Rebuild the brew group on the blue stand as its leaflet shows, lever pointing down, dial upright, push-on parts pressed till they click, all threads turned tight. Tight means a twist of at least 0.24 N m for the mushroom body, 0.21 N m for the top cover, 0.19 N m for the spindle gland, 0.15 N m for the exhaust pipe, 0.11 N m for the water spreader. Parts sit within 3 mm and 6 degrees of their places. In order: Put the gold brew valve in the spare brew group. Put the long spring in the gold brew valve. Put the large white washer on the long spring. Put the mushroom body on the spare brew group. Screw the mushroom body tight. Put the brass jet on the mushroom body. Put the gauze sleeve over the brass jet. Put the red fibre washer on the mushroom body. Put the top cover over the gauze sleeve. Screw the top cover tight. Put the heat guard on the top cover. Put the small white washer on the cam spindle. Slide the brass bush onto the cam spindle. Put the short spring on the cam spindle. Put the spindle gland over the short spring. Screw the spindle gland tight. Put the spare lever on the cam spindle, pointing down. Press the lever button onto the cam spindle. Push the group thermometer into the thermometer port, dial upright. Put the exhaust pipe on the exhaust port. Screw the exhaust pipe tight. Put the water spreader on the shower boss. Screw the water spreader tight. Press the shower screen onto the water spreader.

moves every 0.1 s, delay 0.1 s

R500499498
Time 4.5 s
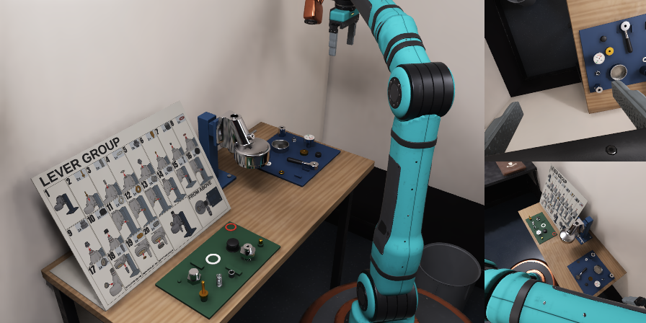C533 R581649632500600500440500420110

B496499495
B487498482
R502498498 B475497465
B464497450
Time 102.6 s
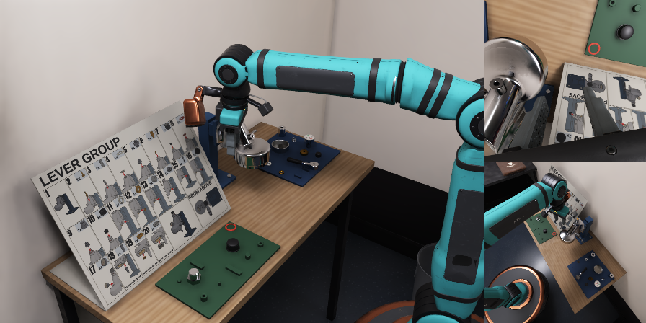C533 R495679527496600508481508402044

R496571471497486496500
R499571475496489496500
R502569478495491497500
R503563480495492499500
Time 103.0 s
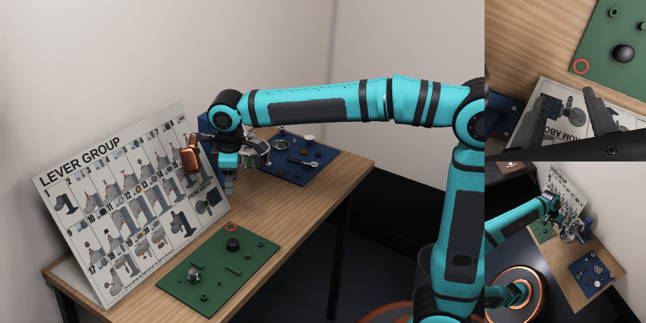C533 R493704517500600506498506400044

R503550485495494500500
R502535489496496501500
R502519494
hold
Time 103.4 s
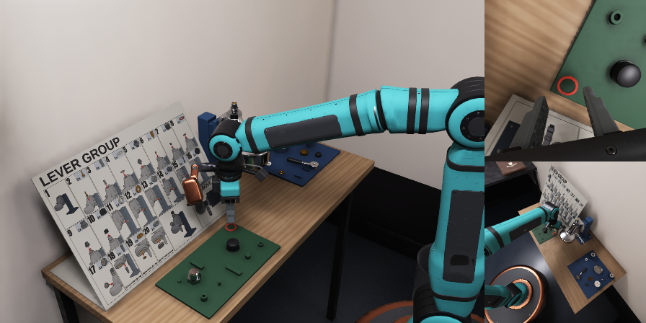C533 R493722512500600500505500400044

hold
hold
R500505499
R500511499
R501515499
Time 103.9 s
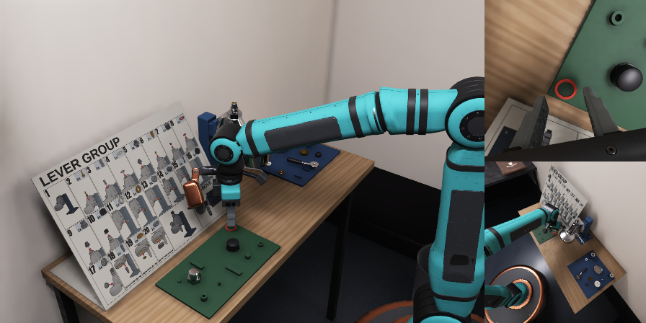C533 R493723511500600500505500400044

R501514499
R501512499
R501509500
R501505500
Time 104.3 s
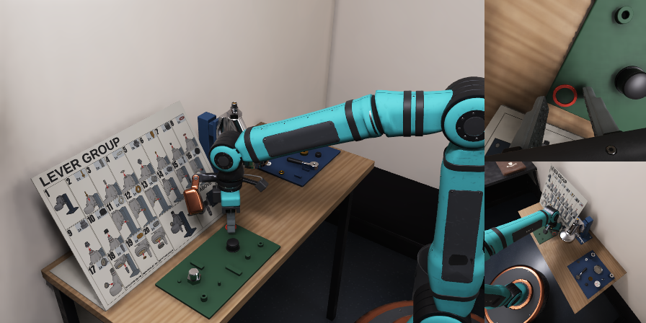C533 R493728511500600500505500400044

R501502500
hold
hold
R501499500500500500460
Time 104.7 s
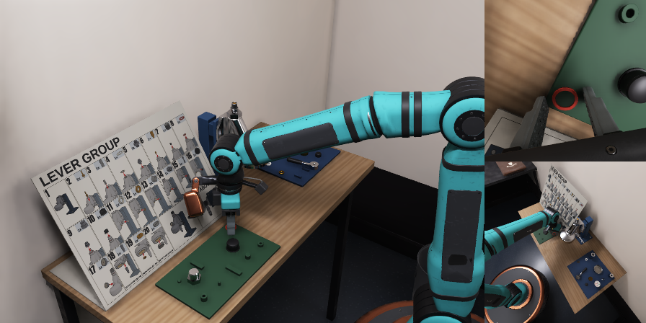C533 R493730511500600500505500400044

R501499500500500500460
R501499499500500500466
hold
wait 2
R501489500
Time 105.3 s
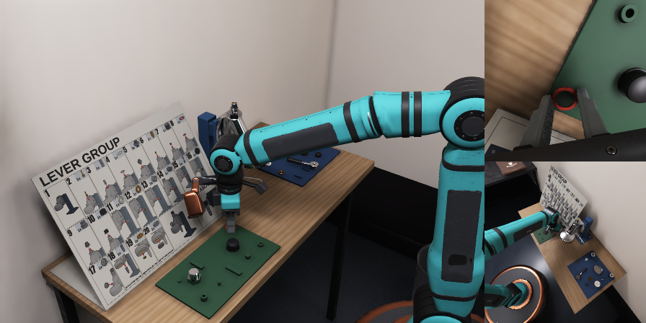C533 R493730511500600500505500400030

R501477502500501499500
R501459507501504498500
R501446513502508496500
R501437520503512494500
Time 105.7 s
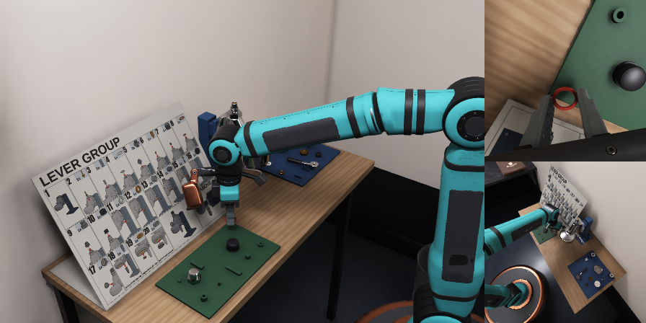C533 R493719513502600501501501400030

R501433526505515492500
R501431531506517493500
R501430532507517494500
R501429532506516497500
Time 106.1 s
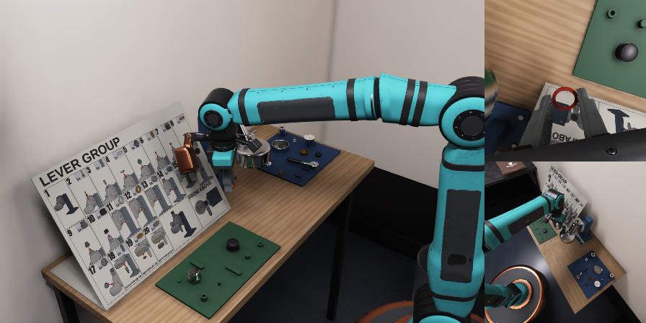C533 R493699521509599505485506401030

R502429532506515499500
R501429530506514502500
R501430530505513504500
R502431532503514507500
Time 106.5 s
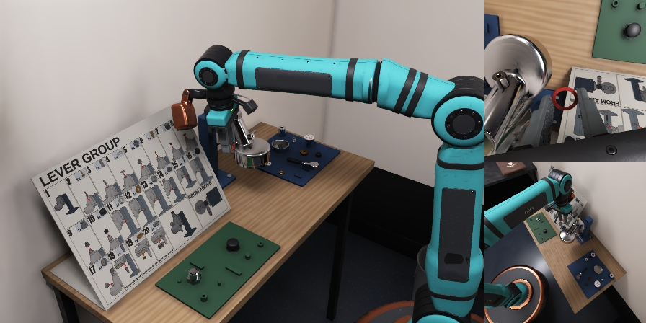C533 R493672533510599510466513407030

R504436536500516508500
R508447542496517508500
R510462544493517507500
R510482538493514505500
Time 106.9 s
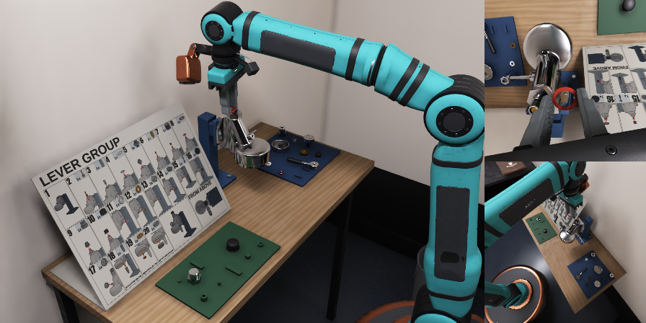C533 R494653546503600505448506415030

R508499528495510503500
R506511515497506502500
R504517506
R502518502
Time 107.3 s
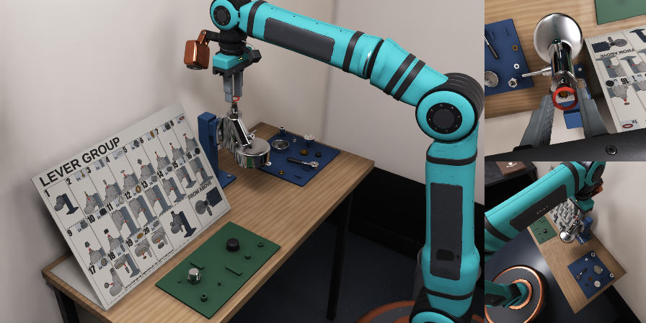C533 R496655554500600500440500420030

R501517500500500500500
R501514500
R502509500
R502505500
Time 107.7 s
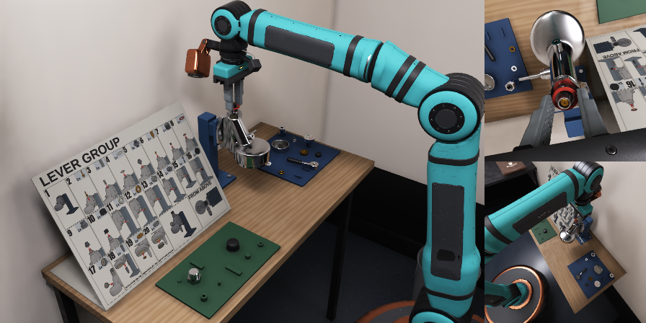C533 R496660554500600500440500420030

hold
hold
hold
R501501500
R502504500
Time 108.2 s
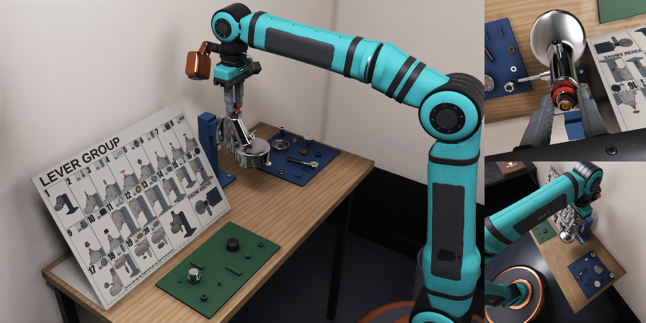C533 R496661554500600500440500420030

R502506500
R502505500
hold
R501500499500500500510
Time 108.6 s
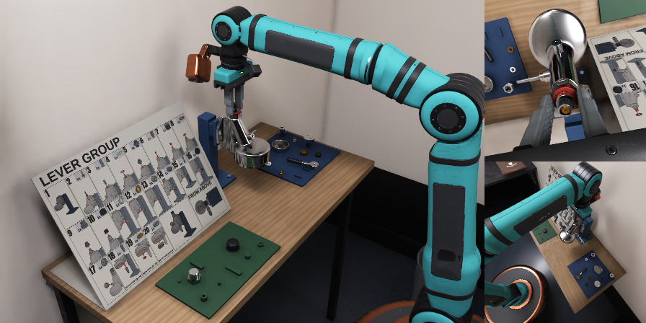C533 R496663554500600500440500420030

R501500499500500500509
hold
hold
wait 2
R502490500
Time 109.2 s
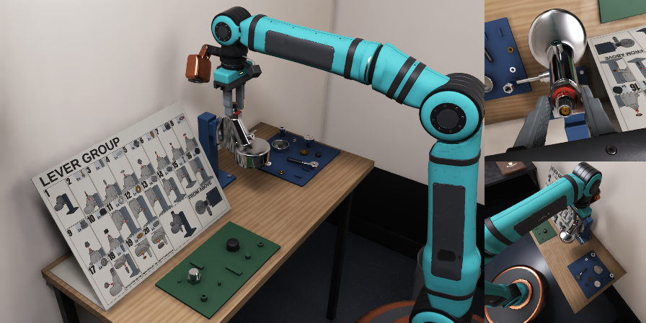C533 R496663554500600500440500420039

R501479499
R498469497
R494466493499501501500
R483473481498503501500
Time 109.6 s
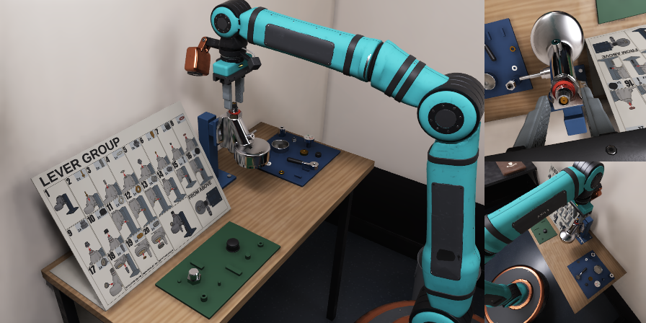C533 R495655553500600500440500420039

R474485468497506500500
R473505456497508497500
R479524450497509493500
R489540447498508492500
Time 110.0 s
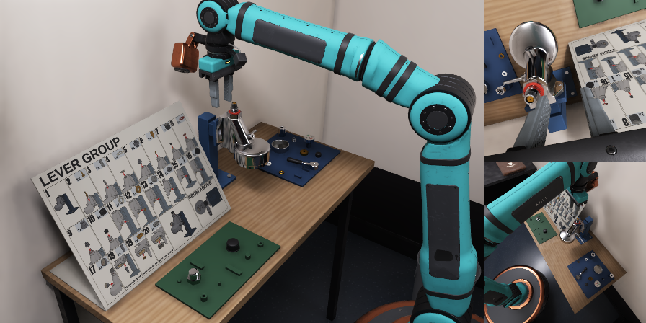C533 R487654543501600497435499424039

R496548446498507492500
R498551445499504494500
R495552445
R491551444500500500500
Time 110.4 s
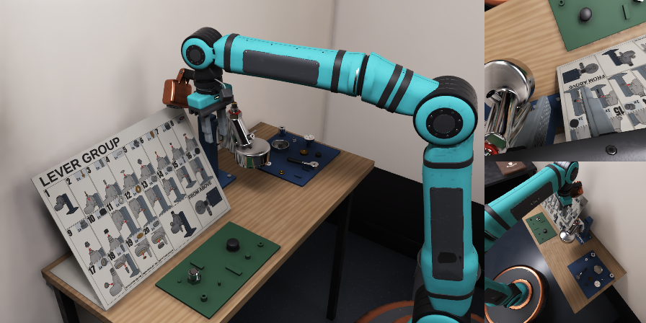C533 R484673522511599495429504429039

R489549443499498502500
R488548441500497503500
R488547441500496504500
R488547440501495504500
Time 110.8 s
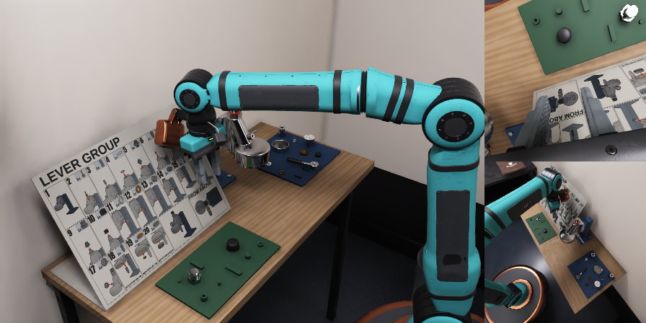C533 R480690502509600496431503427039

R488545440501495504500
R488544439502495504500
R488543439502495504500
R489540441501495505500
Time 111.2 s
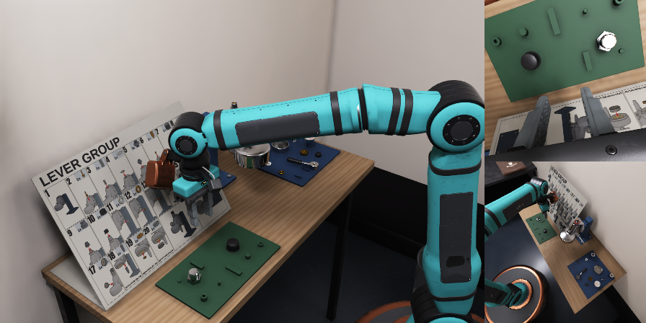C533 R475706481505600499436502423039

R491536445501495505500
R493528456500496504500
R495519469500497503500
R497510483
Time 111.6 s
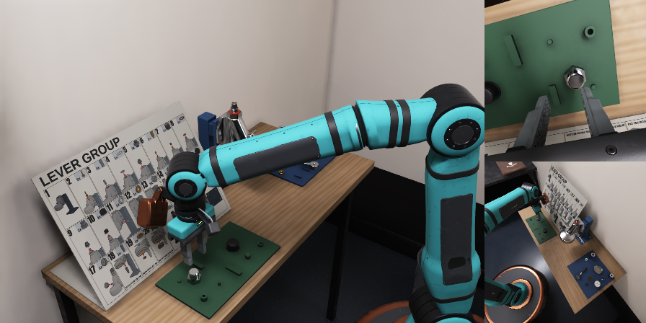C533 R472717465501600500440501420039

hold
R501500497
hold
hold
R501505500
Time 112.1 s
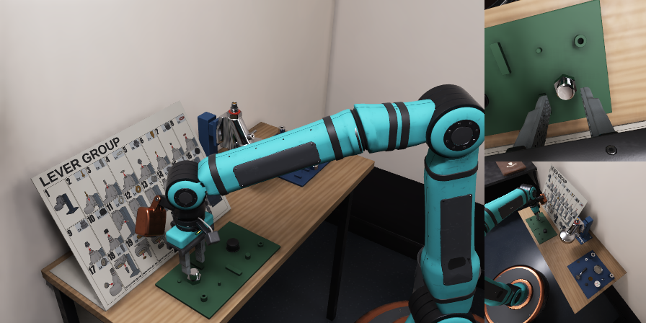C533 R472718463500600500440500420039

R501511500
R501515500
R501514499
R501512499
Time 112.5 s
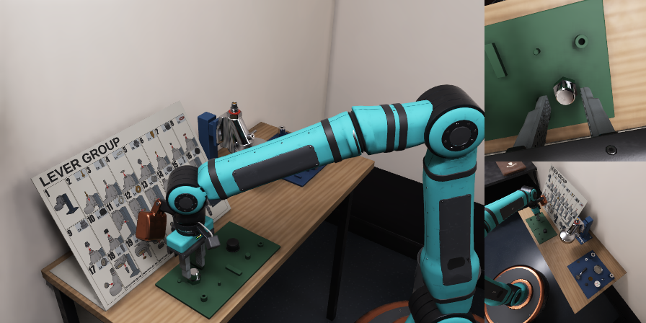C533 R472723463500600500440500420039

R501509499
R501505500
hold
hold
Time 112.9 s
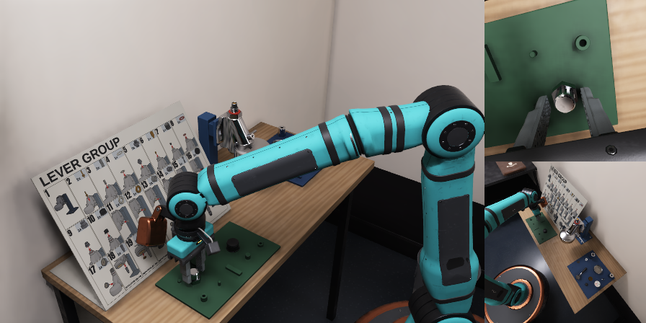C533 R472726463500600500440500420039

R501499500500500500461
hold
hold
hold
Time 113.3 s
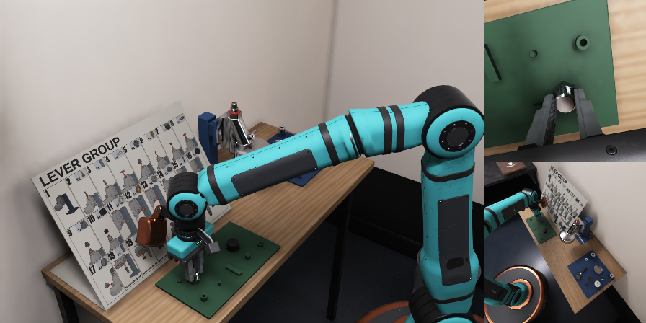C533 R472726463500600500440500420023

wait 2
R501489501500499500500
R502479504500496500500
R503467514500486500500
R505461525500476500500
R506456538500464500500
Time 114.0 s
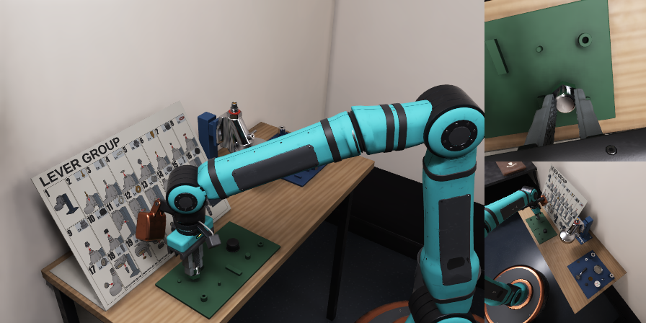C533 R472719466500600500448500415023

R508453548500456500500
R508451553500452501500
R509451555500452501500
R510451556501454501500
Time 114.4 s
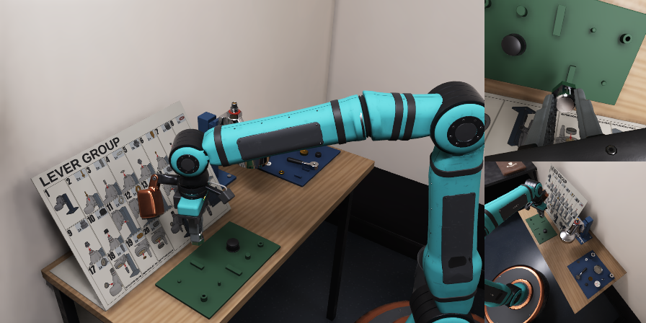C533 R474703482500600499496499400023

R511451556502455500500
R512451557502457500500
R513452557503458500500
R514452557503459500500
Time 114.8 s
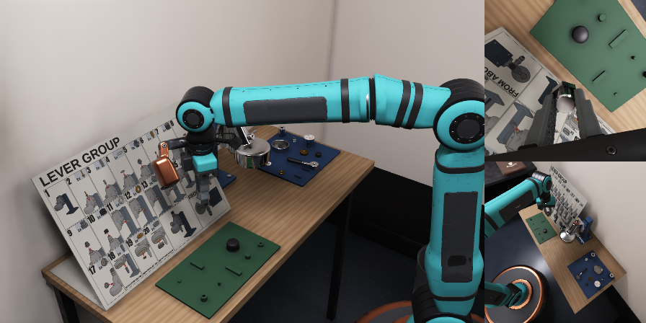C533 R477689499499600500542501409023

R515452556504459500500
R514451556504458500500
R513450554505456500500
R512448553505453500500
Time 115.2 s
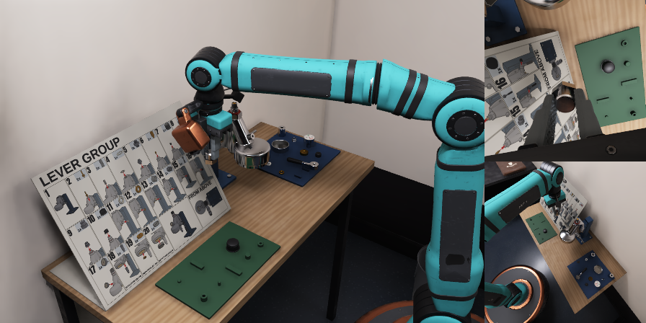C533 R482673518498600503580504440023

R512447551505450500500
R516450551504447499500
R520457550502446497500
R525468546500449495500
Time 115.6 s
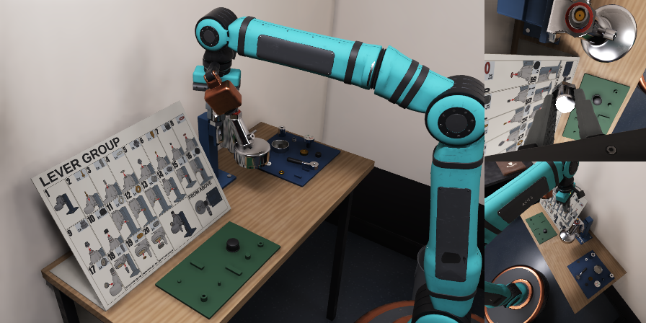C533 R486653539495600505600505503023

R526480540498454494500
R522492530498464495500
R517502521498475496500
R510511511499486498500
